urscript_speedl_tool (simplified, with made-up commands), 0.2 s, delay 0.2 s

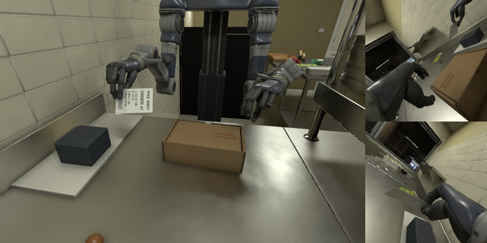R -193 191 539, -22 78 -58, -25 -62 -74, 0, tips 15 40 124, 24 51 125, 7 51 125, -10 43 56, -22 42 50. L 212 257 531, -39 82 -42, 61 57 55, 55, tips 15 -13 124, 24 -82 125, 7 -82 125, -9 -41 66, -21 -39 59. Base. Camera 404, 0 46 89, 100 0 0

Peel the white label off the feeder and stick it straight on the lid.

right: speedl(in_tool([0.218, -0.115, -0.024, -0.55, -0.06, 0.03]), a=5)
right: rq_move(255)
right: set_thumb([0.000, 0.000, 0.000])
right: set_index([0.000, 0.000, 0.000])
right: set_middle([0.000, 0.000, 0.000])
right: set_ring([0.000, 0.000, 0.000])
right: set_little([0.000, 0.000, 0.000])
left: speedl(in_tool([0.029, -0.062, 0.039, -0.53, 0.23, 0.39]), a=5)
left: rq_move(143)
left: set_thumb([0.000, -0.006, 0.000])
left: set_index([0.000, 0.014, 0.000])
left: set_middle([0.000, 0.014, 0.000])
left: set_ring([0.000, 0.000, 0.000])
left: set_little([0.000, 0.000, 0.000])
set_base([0.000, 0.000, 0.00])
